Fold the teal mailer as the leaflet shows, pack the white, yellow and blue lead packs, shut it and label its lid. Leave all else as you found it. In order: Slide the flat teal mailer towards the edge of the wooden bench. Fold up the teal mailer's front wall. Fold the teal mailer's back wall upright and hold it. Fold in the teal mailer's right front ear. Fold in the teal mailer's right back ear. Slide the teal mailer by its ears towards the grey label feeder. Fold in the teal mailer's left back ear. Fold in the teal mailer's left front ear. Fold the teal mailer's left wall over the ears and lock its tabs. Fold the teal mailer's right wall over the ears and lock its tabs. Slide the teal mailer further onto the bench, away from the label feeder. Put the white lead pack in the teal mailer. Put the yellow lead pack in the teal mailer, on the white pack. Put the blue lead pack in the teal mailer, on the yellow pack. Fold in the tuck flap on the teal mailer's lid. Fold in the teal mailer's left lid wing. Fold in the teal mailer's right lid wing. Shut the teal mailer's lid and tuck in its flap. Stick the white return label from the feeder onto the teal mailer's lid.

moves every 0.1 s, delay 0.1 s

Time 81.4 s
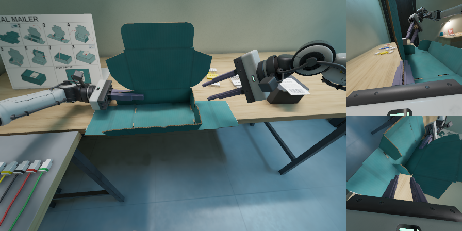C546 R527570352439564546457424548040e621532268 L467581360599512508508503400003e385547285 E501546

R497496500512494488500
R497496501513494489500
R498495501513494489500
R497496500512495489500
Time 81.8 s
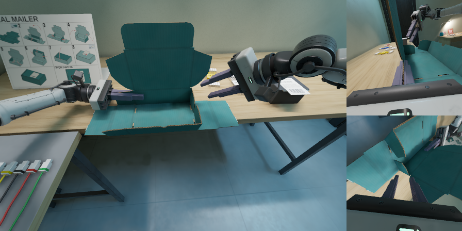C546 R526568353446565553439426529040e620528269 L467581360599513508508503400003e385547285 E501546

R497496500512495489500
R497496501513494488500
R497496501513494488500
R496496500512494489500
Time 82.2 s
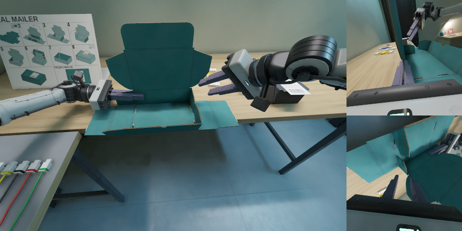C546 R524566353452563561425434509040e619527270 L467581360599512508508503400003e385547285 E501546

R496497500512495488500
R495499500511496487500
R494500500509498486500
R494502500508500485500
